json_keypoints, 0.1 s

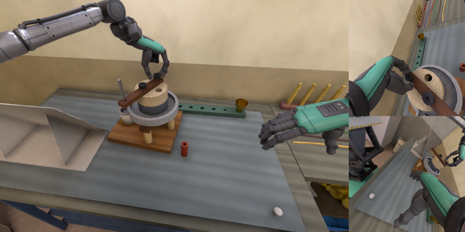R 383 -244 216, 0 0 -100, -1 100 0, 96, tips 15 -27 114, 21 120 115, 4 120 116, -13 121 113, -28 117 92. L 619 150 266, 0 1 -100, -65 76 1, 30, tips 16 -24 124, 24 -69 126, 7 -69 126, -10 -42 58, -22 -41 53. Base. Head 8 38. Camera 124 13 537, 72 11 -68, 14 -99 -1
{"right": {"points": [383.8, -244.0, 336.1, 383.6, -301.9, 216.1, 382.9, -185.9, 216.1], "thumb": [14.6, -26.8, 114.4], "index": [21.0, 119.5, 115.3], "middle": [4.3, 120.4, 116.4], "ring": [-12.8, 121.1, 113.0], "little": [-28.3, 116.9, 92.5]}, "left": {"points": [618.6, 148.0, 386.1, 602.6, 168.5, 266.3, 635.3, 130.6, 265.9], "thumb": [16.0, -23.9, 124.5], "index": [24.1, -68.5, 125.7], "middle": [6.7, -69.4, 125.6], "ring": [-9.9, -41.8, 57.8], "little": [-22.0, -40.7, 52.7]}, "base": [0.0, 0.0, 0.000], "head": [0.139, 0.664]}

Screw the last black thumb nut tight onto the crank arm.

{"right": {"points": [383.8, -244.5, 335.7, 383.6, -302.4, 215.7, 382.9, -186.4, 215.8], "thumb": [14.6, -27.6, 113.8], "index": [21.1, 120.0, 115.3], "middle": [4.3, 120.8, 116.1], "ring": [-12.9, 121.3, 112.9], "little": [-28.5, 117.5, 92.2]}, "left": {"points": [618.9, 146.3, 386.5, 596.0, 157.9, 266.6, 641.6, 136.4, 266.4], "thumb": [15.0, -23.8, 124.5], "index": [24.2, -69.1, 125.7], "middle": [6.7, -69.9, 125.6], "ring": [-9.9, -41.0, 62.2], "little": [-21.9, -39.9, 54.9]}, "base": [-0.1, 0.0, 0.000], "head": [0.136, 0.662]}
